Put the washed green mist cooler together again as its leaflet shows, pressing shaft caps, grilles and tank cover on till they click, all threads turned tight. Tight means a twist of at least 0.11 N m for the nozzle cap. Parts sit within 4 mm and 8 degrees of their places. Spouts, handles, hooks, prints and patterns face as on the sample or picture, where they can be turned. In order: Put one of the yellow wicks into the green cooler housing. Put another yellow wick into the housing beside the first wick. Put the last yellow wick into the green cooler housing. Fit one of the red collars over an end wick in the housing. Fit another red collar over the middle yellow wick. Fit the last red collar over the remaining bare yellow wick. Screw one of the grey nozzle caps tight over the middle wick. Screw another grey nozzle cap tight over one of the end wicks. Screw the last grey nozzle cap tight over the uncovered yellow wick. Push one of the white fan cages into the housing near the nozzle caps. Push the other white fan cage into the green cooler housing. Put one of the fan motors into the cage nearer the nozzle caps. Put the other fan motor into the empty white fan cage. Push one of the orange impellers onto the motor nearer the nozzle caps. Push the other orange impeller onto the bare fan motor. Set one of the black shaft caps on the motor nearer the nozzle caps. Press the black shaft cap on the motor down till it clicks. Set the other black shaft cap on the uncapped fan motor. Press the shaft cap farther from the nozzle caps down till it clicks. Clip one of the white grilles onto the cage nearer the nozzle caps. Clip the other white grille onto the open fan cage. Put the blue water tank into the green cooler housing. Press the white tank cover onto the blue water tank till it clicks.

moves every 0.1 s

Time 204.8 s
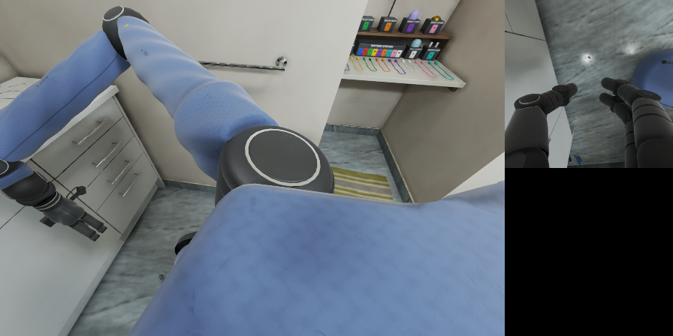C548 R355665324500600500594500466040t500468676i515531678m485530678e421535399 E420548

R501521499e501525501
R501521499e500524500
R500520499e500523500
R500520499e501524501
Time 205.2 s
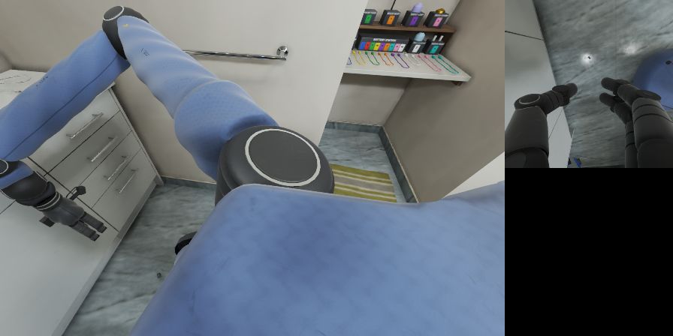C548 R355665324500600500594500466040t500468676i515531678m485530678e421534399 E420548

R501523499e500526500
R501522499e500525500
R501521499e501525501
R500521499e501525501
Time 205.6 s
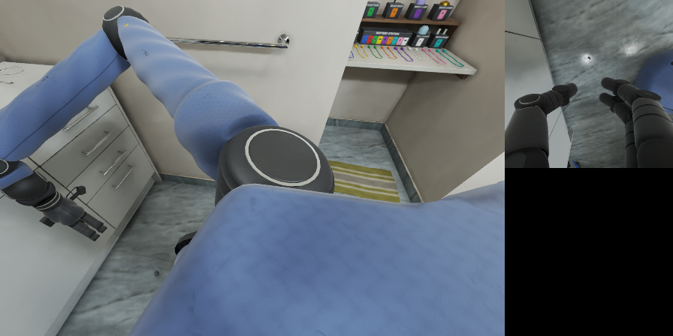C548 R355665324500600500594500466040t500468676i515531678m485530678e421535399 E420548

R500522499e500526501
R501518499e500521500
R501517499e501521501
R501519499e501523501
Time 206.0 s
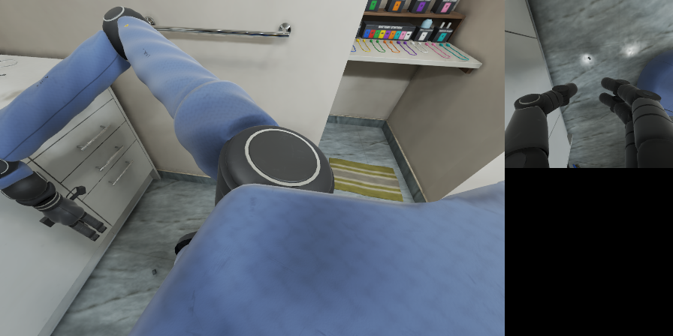C548 R355665324500600500594500466040t500468676i515531678m485530678e421535399 E420548

R500520500e501524501
R500521499e500524500
R501522499e500524500
R501521499e501524501
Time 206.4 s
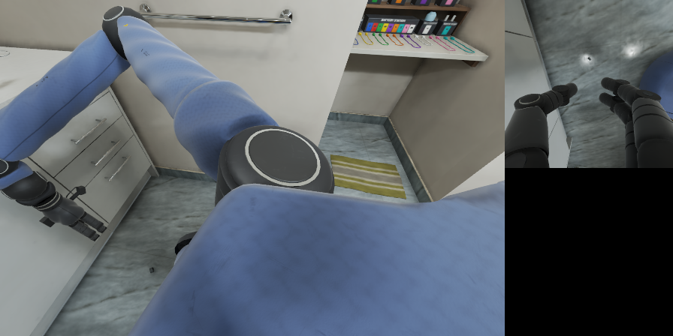C548 R355665324500600500594500466040t500468676i515531678m485530678e421534399 E420548

R501518499e501524501
R500514499e501521501
R500512500e501517501
R501509500e501512501
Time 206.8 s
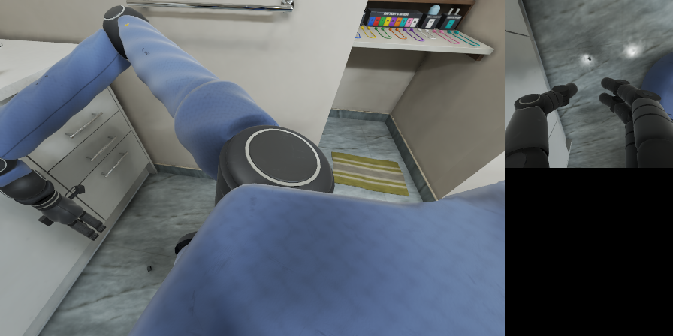C548 R355664325500600500594500466040t500468676i515531678m485530678e421535399 E420548

R501505499e501508501
R500502499
hold
hold
hold
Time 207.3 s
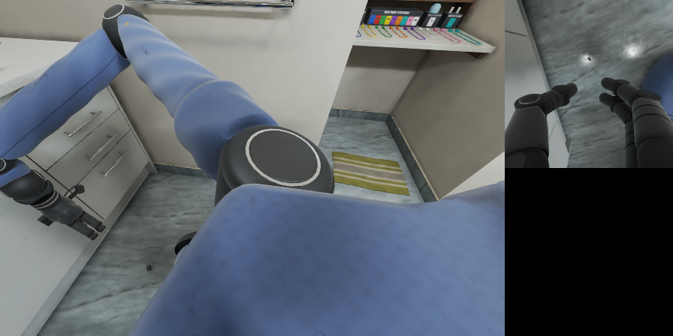C548 R355663324500600500594500466040t500468676i515531678m485530678e421535399 E420548

hold
E510501
E534501
E566502
E599503
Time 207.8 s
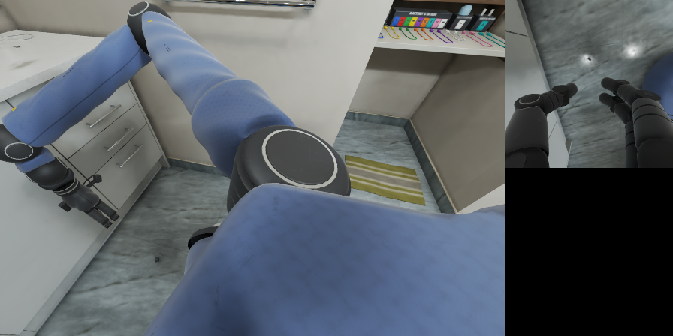C548 R367663341500600500589500455040t500468676i515531678m485530678e442535407 E427548

E625504
E640504
E643504
E631503
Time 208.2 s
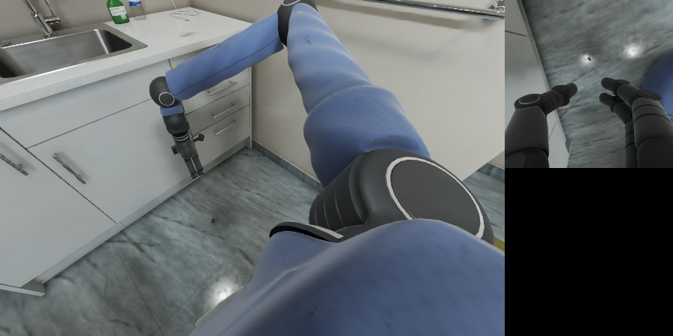C549 R446663395500600500551500414040t500468676i515531678m485530678e544535411 E459549

E609503
E576502
hold
hold
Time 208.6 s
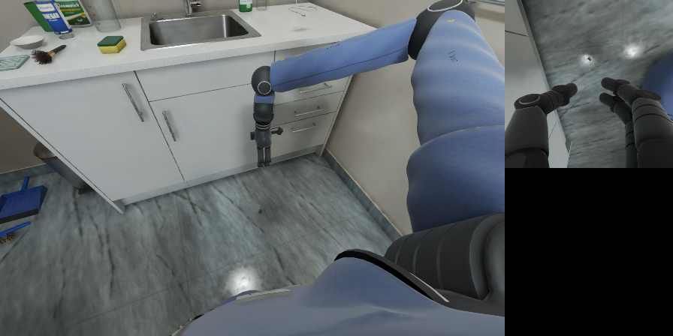C550 R512663403500600500515500401040t500468676i515531678m485530678e609535381 E481550

hold
hold
hold
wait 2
R500503499t500492500i500507500m500508500
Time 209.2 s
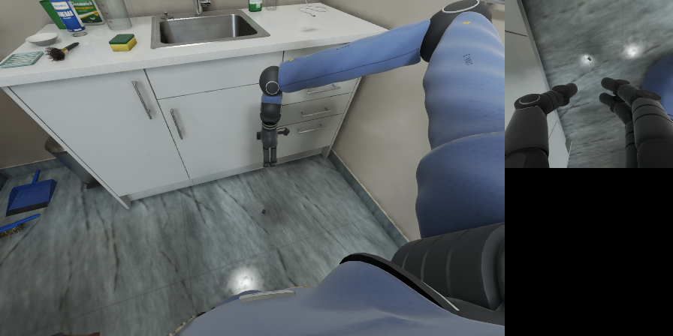C550 R515663403500600500513500401040t500468676i515531678m485531678e612535379 E482550

R500510500
R499520501500498500500t500494500i500506500
R498530501500496500500
R498540502500493500500
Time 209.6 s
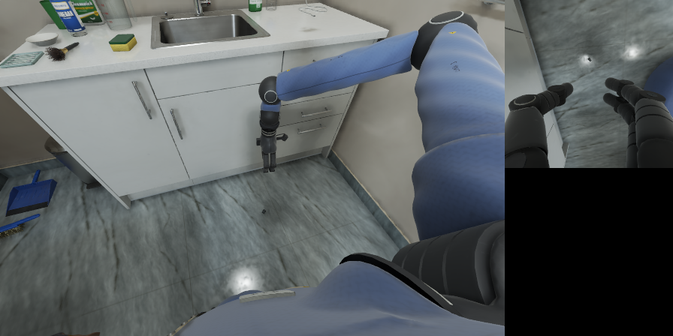C550 R515674404500600500517500401055t500461676i515538678m485538678e610540380 E482550

R498547502500490500500e488524507
R498551503501488500500
R499551503501487500500
R499551502501486500500
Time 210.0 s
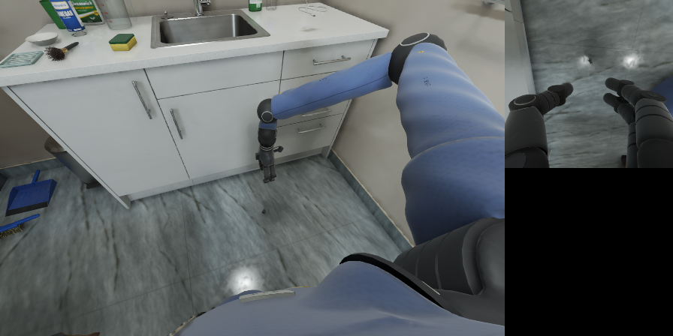C550 R514696405501600499535499406055t500461676i515538678m485538678e604551383 E482550

R499551503501486501500e485527505
R498550503501487501500
R499550503501487500500
R499551503501487500500
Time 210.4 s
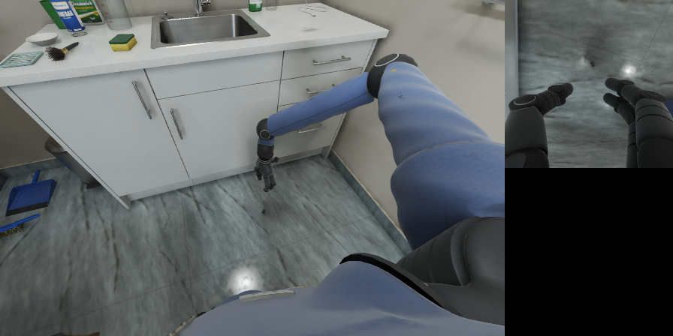C550 R514719406501600499553499415055t500461676i515538678m485538678e596563385 E482550

R498551503501487501500e488540499
R498550503501487501500e489543497
R499550503501487500500e487543496
R499550504501486500500e489546493
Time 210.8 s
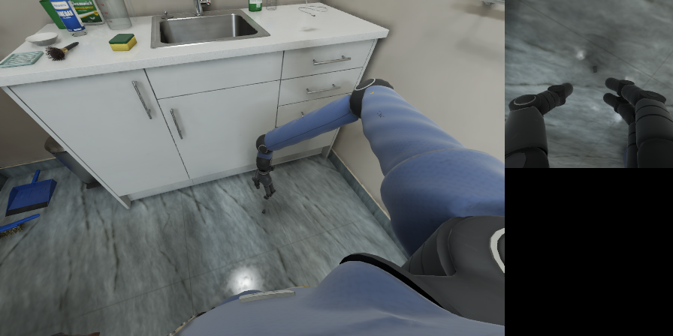C550 R513742408501600499569499427055t500461676i515538678m485538678e590579385 E482550

R498549503501487501500e487543493
R499545503501490501500
R499539503501492500500
R500531502501495500500
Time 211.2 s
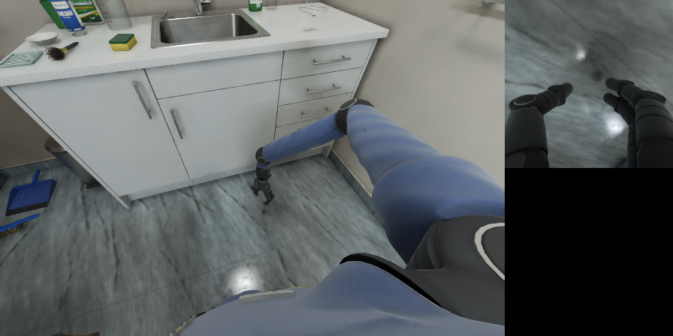C550 R512761409501600499579499438055t500461676i515538678m485538678e583594383 E482550

R499524501501497500500
R499515501
R499508500
R500503500
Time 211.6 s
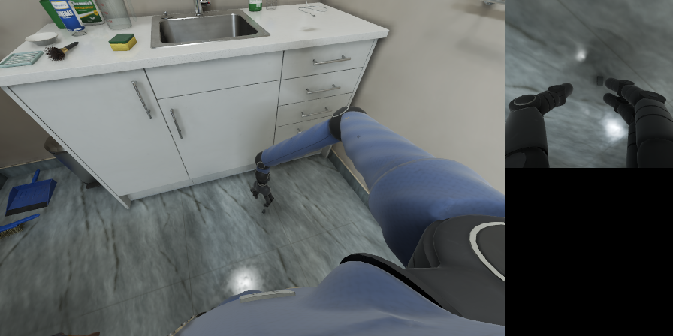C550 R512767410500600499580499440055t500461676i515538678m485538678e579600382 E482550

R500500500
hold
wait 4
R499498501
R499498502
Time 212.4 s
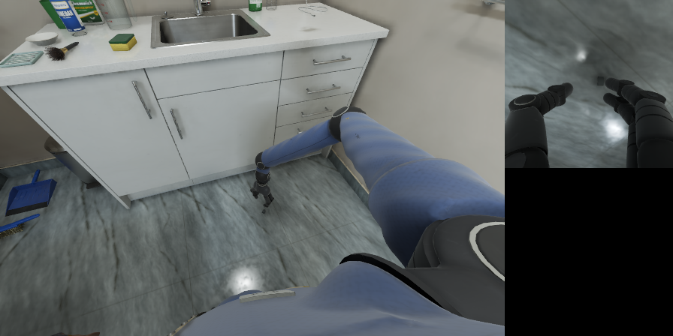C550 R512768410500600500580500440055t500461676i515538678m485538678e579600382 E482550

hold
hold
hold
R502501497
R504505494
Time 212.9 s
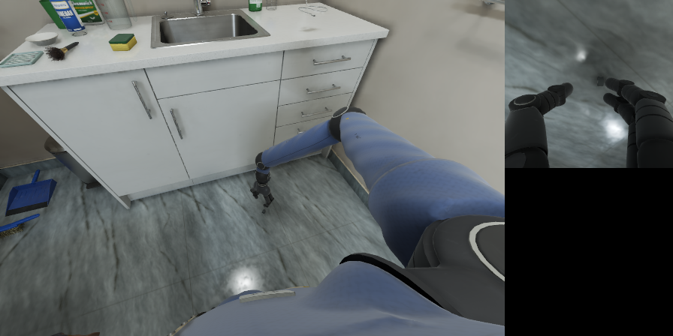C550 R512769410500600500580499440055t500461676i515538678m485538678e579600381 E482550

R507509491
R509512488
R510514485e510516491
R511515485e514520488
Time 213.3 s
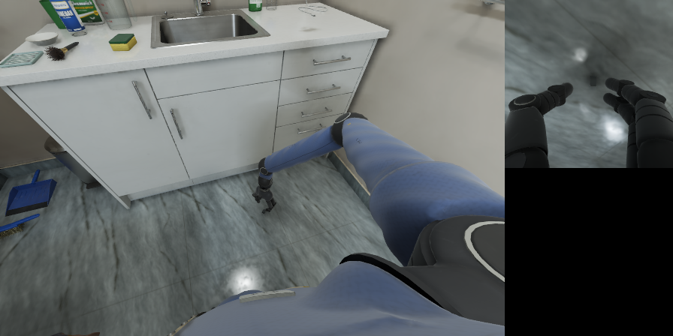C550 R516775404500600500580499440055t500461676i515538678m485538678e582604379 E482550

R511513487e512517489
R509511488
R506508491
R504505494
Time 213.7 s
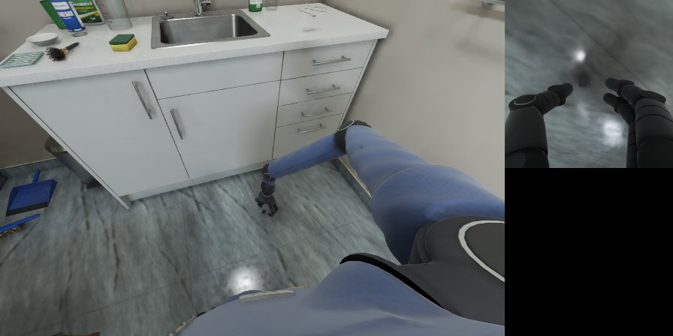C550 R520780400500600500580499440055t500461676i515538678m485538678e586609376 E482550

hold
hold
R500499500
hold
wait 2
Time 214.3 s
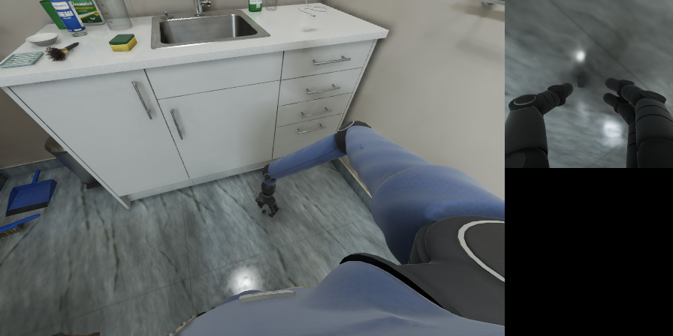C550 R520780400500600500580500440055t500461676i515538678m485538678e586610376 E482550

R499503500
R498508500
R497513499
R497515499
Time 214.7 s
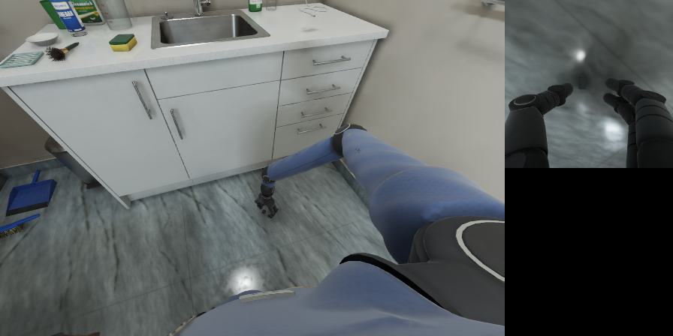C550 R519785399500600499580499440055t500461676i515538678m485538678e584613375 E482550

R499515500
R501513500
R503509497
R505503495
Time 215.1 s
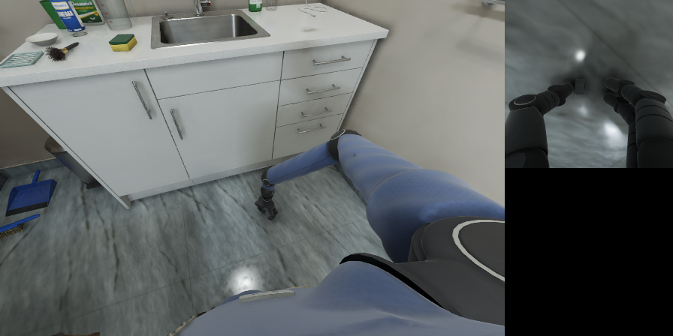C550 R519790399500600499580499440055t500461676i515538678m485538678e581617373 E482550

R506498496
R506497496
R505496496
R505496496
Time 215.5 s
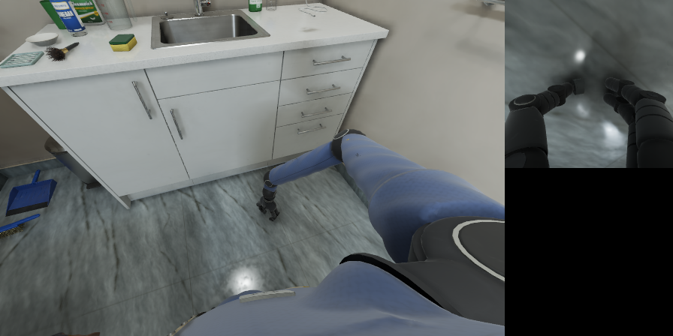C550 R522790397500600500580500440055t500460676i515538678m485538678e584616373 E482550

R506496496
R506496496
R504496496
R503495497
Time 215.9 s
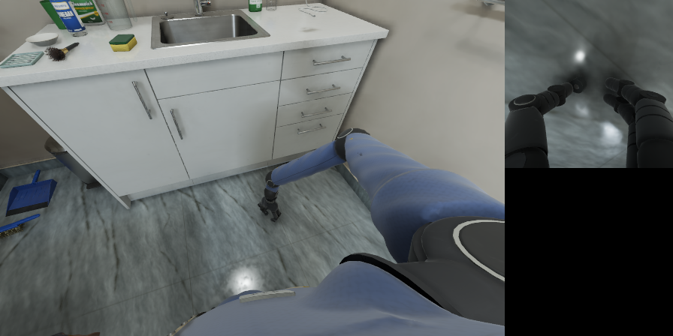C550 R524789395500600500580500440055t500460676i515538678m485538678e587615373 E482550

R500492500
R497490503
R493491505
R491493506
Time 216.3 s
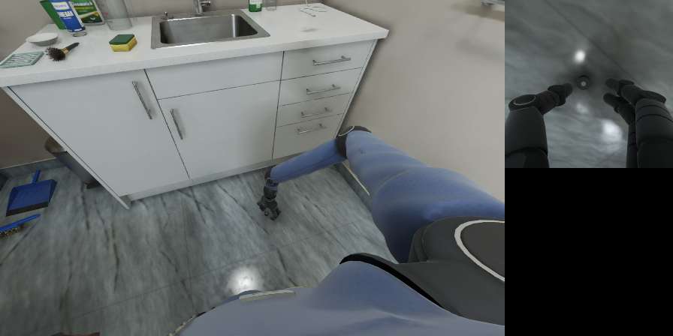C550 R523786397500600500580500440055t500460676i515538678m485538678e587613374 E482550

R491495506
R493497505
R496498503
hold
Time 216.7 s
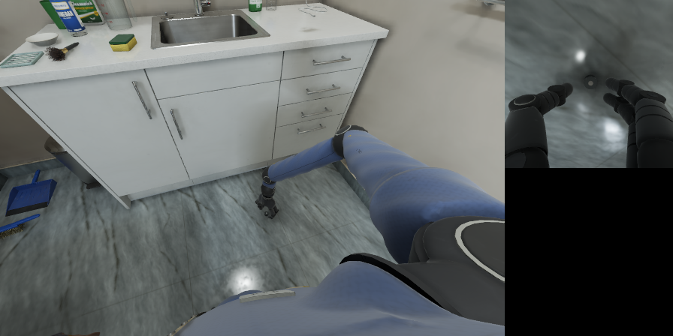C550 R520785399500600500580500440055t500460676i515538678m485538678e585613374 E482550

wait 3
R500502500t500508500i500495500m500491500
R500506500t500511500m500489500
R500510499t500505500i500494500m500494500
R501512499t500504500i500494500m500496500
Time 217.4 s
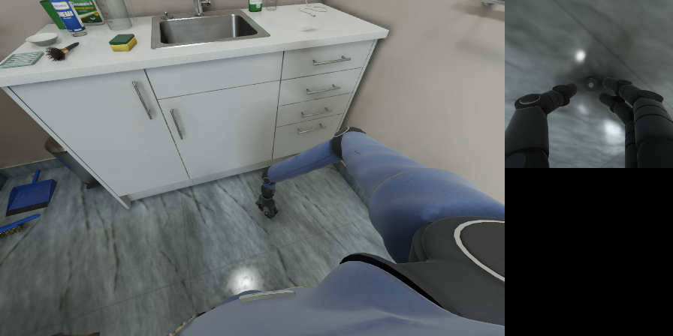C550 R520788399500600500580499440040t500469676i515533678m485530678e583615374 E482550

R501512499t500502500i500494500
R500510500t500506499i500496499m500495499
R499507500t500501500i500498500m500499500
R500507500
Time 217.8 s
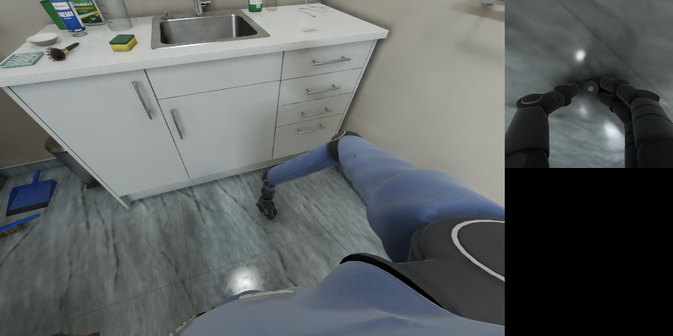C549 R520791399500600499580500440035t500472676i515528678m485529678e581618373 E482550

R501508499m500499500
R501510499t500503499i500496499m500496499
Rt500507498i500493498m500493498
Rt500511497i500490498m500489498
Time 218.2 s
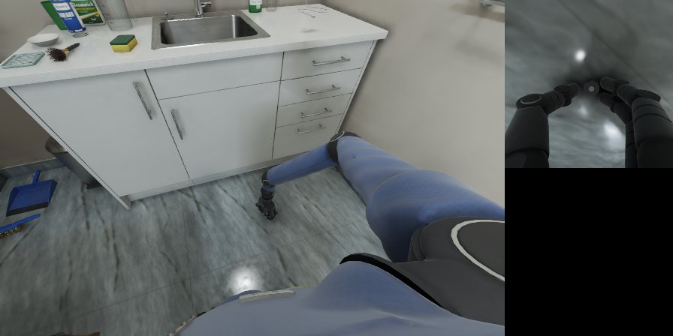C549 R520792400500600499580499440035t500472675i515529677m485530677e581619373 E482550

Rt500517495i500485496m500484496
Rt500518494i500483496m500487496
Rt500510497i500486498m500494499
Rt500501501i500490500m500500501
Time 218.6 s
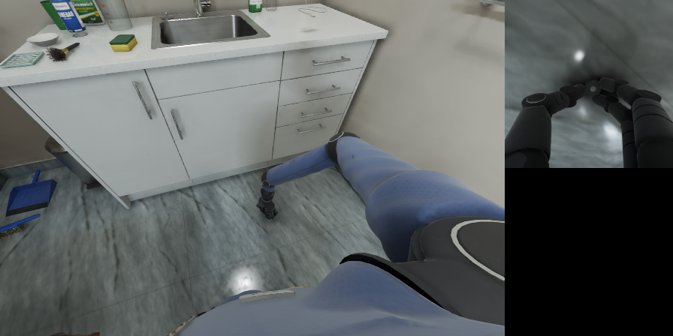C549 R520792399501600499579498439015t500484672i515527675m485517674e580619373 E482550

Rt500495503i500495502m500505503
R500503500t500489504i500499502m500509503
R500500500i500499502m500509503
R501498501
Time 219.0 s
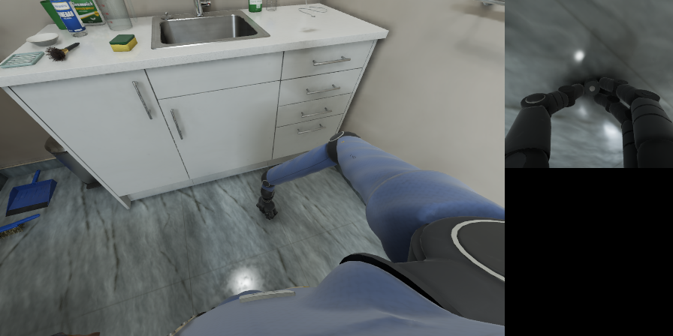C549 R520792399501600499580499439022t500479674i515527677m485521677e581619373 E482550

R502495501t500493502i500500501m500506501
R503495502
R503496502t500497501i500501501
R502498502
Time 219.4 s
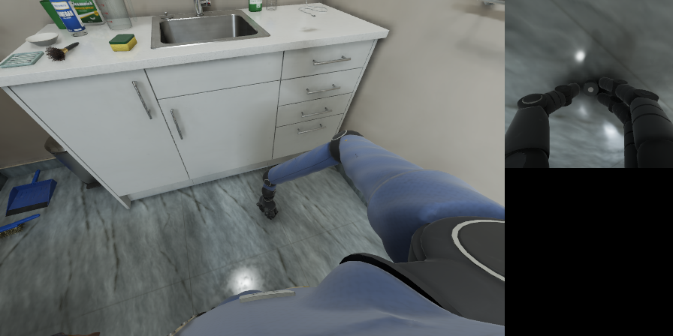C550 R521791399500600500580499440032t500473676i515527678m485527678e583617373 E482550

R501498501i500501500
hold
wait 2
Rt500505500i500495500m500496500
hold
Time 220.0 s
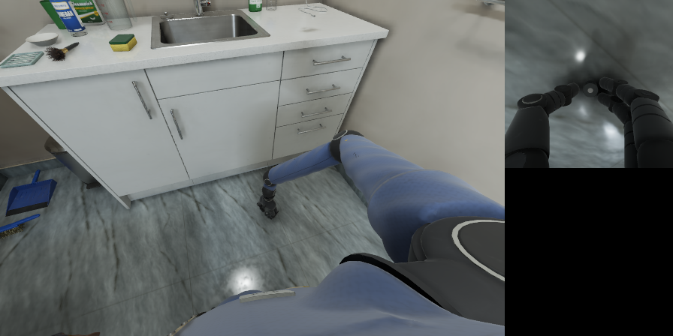C550 R521791400500600500580500440033t500472677i515528678m485527678e583617373 E482550

Rt500505500i500495500
Rt500505500i500495500m500496500
Rt500505500i500495500m500496500
Rt500505500i500495500
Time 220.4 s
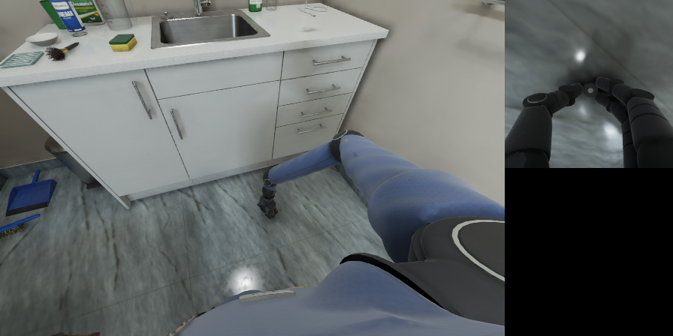C550 R521791400500600500580500440020t500479677i515520678m485522678e583617373 E482550

Rt500499500i500495500m500501500
Rt500504498i500498499m500498499
Rt500510496i500494497m500493498
Rt500513496i500493497m500492498
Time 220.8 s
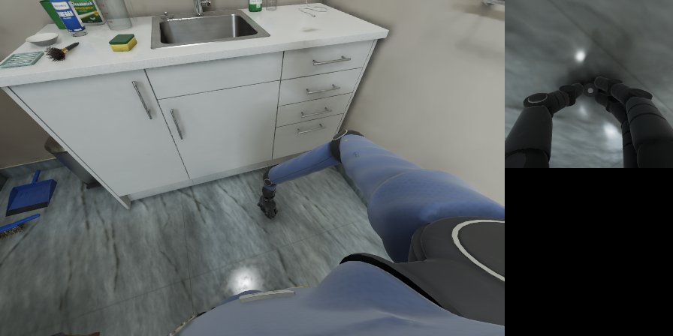C550 R521790400500600500580500440019t500479677i515519678m485522678e583617373 E482550

Rt500511496
Ri500492497
R500497500m500491497
R500493500t500510496i500491497e501496502
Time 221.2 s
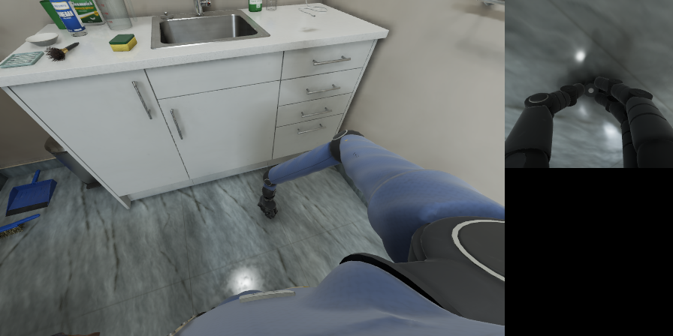C550 R521790400500600500580500440016t500481676i515519678m485521678e583617373 E482550

R500487500e503492504
R500483500t500511496e506490504
R500484499m500491497e506492502
R500488500e504495501
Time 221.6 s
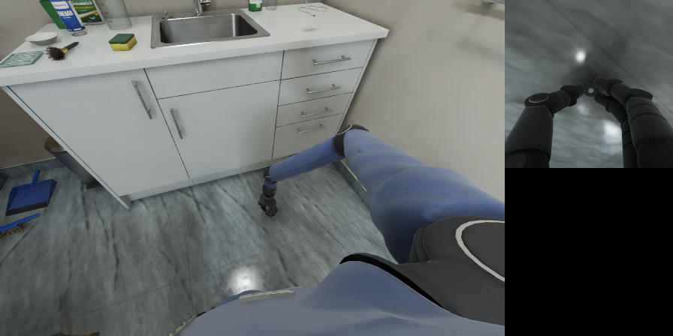C550 R521784399500600500580500440016t500481676i515519678m485521678e586612375 E482550

R500492500t500512495i500490497e501497501
Rm500490497e499500500
hold
Ri500490496
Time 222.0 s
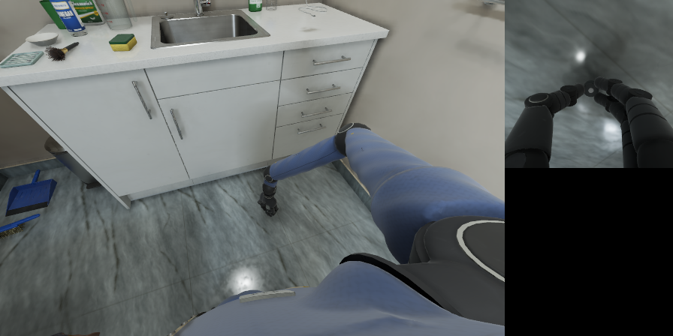C550 R521783400500600500580500440016t500481676i515518678m485521678e586611375 E482550

hold
Rt500513495i500489496
Rm500489496
R499496500t500514494
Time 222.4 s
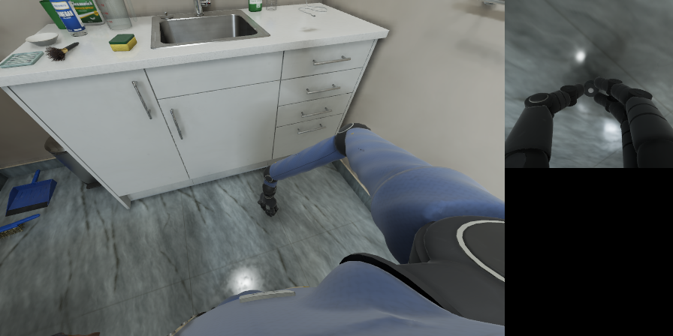C550 R521783399500600500580500440015t500481676i515518678m485520678e586611375 E482550

R499491499
R499482498
R499472496500498500500
R498461495500496500500
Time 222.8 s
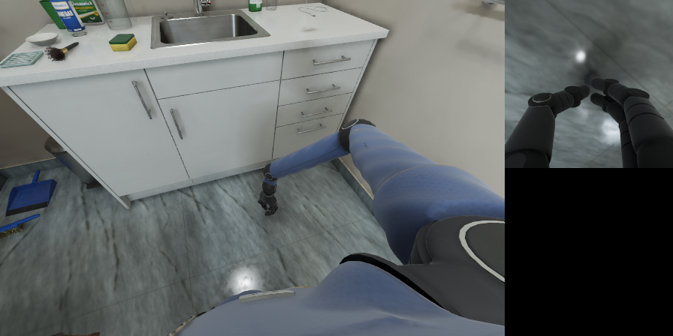C550 R521776398500600500580500440000t500493671i515510675m485512674e590607376 E482550

R498452494500493500500t500504499i500496499m500496499
R498448493500490500500t500491506i500504504m500505504e515464509
R498460494499491500500t500493506i500503504m500504504
Rt500496505i500501503m500502504
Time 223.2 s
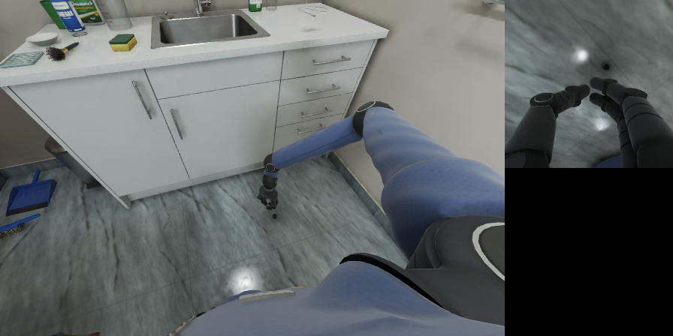C550 R520758396500600501586501450000t500491674i515510677m485512676e597593379 E482550

R500497499t500502501i500496500m500498501
Rt500504500i500495500m500495500
Rm500494500
R501500499t500491500i500509500m500506500
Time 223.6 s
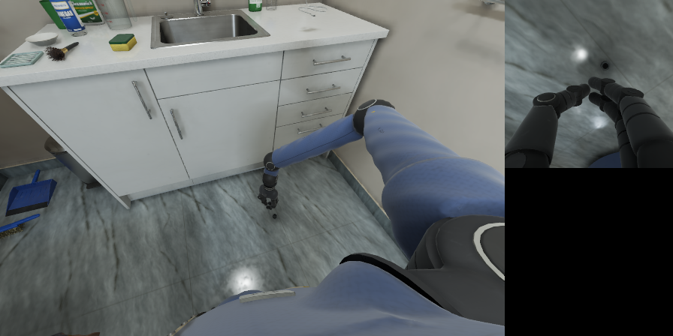C550 R520756396500600500587500451000t500491676i515507678m485510678e596592379 E482550

R503504499t500481500i500519500m500516500
R506509500t500480500i500520500m500519500
R508515500501499499500m500513500
R510519499500499499500
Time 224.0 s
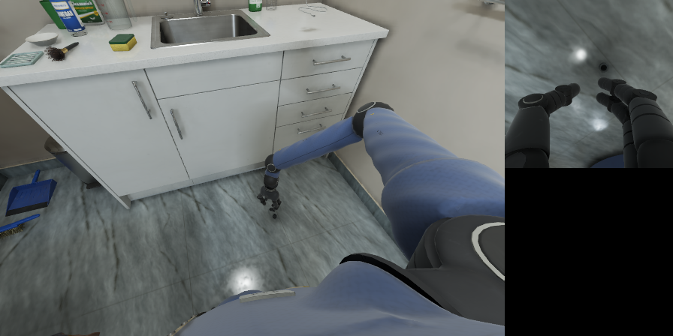C550 R522760396500600500588499452033t500471677i515526678m485526678e596595379 E482550

R511520499500499499500
R512519500500499499500
R512519500500499499500
R512520499500499499500
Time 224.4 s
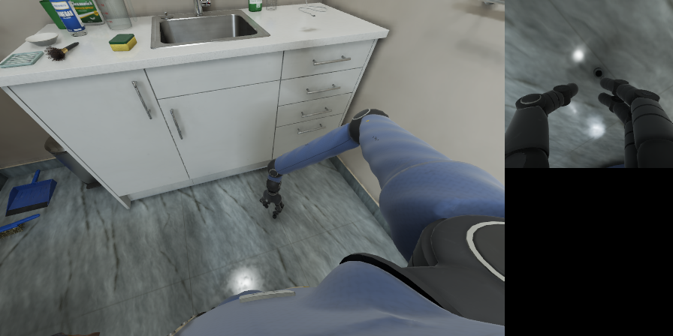C550 R527769396502600499588498453036t500470677i515529678m485528678e595600377 E482550

R511520500500499499500
R511519500500499499500
R510518499500499499500
R509515500500499499500e499516493
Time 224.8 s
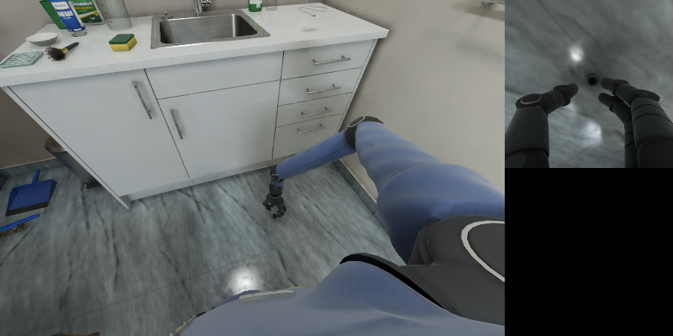C550 R532779396503600498589496454036t500470677i515529678m485529678e593606375 E482550

R506509500e504515492
R504504499e505512493
Re501506497
R500499500
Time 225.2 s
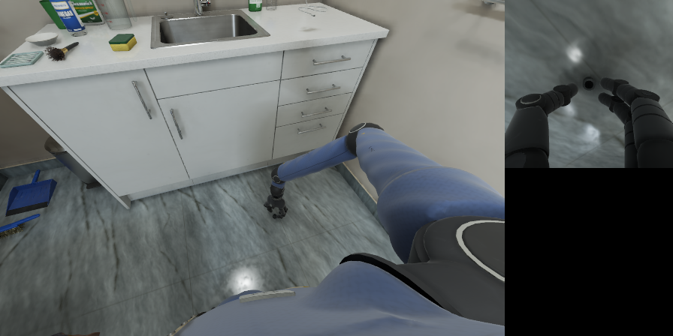C550 R534782395504600498589496455036t500470677i515529678m485529678e595610373 E482550

hold
hold
hold
R500502500500496500500
R500507501500492500500
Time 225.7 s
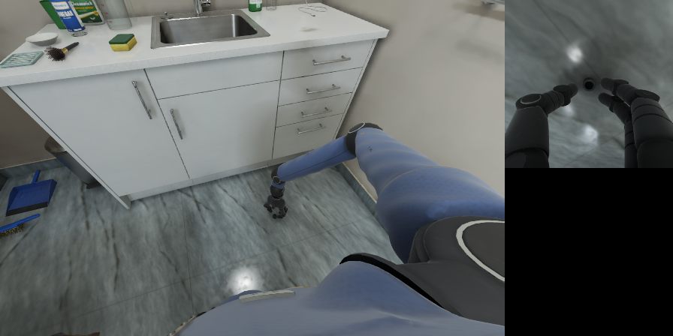C550 R534783396504600498591496458036t500470677i515529678m485529678e594610373 E482550

R499511501501489501500
R499512501501488501500
R501511501500492500500
R500509500
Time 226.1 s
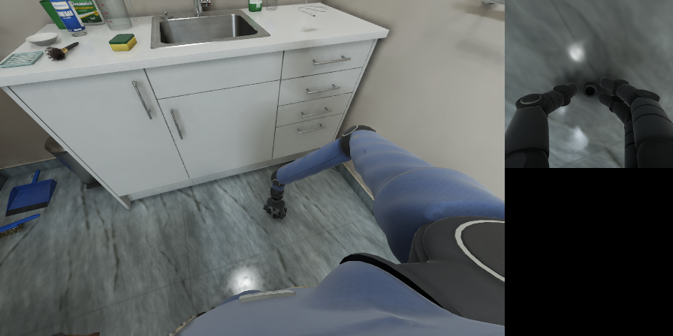C550 R534789396503600499596496471036t500470677i515529678m485529678e591612373 E482550

R500507499
R500505500
hold
hold
hold
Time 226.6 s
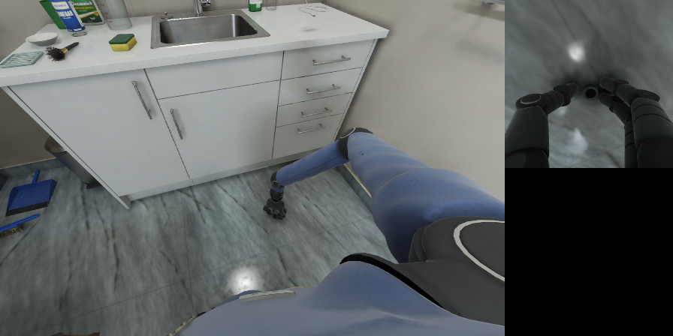C550 R534791396503600499596497471036t500470676i515529678m485529678e589614373 E482550

R500500499
R500501499
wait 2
R501499499t500504501i500495500m500495500
R501498499
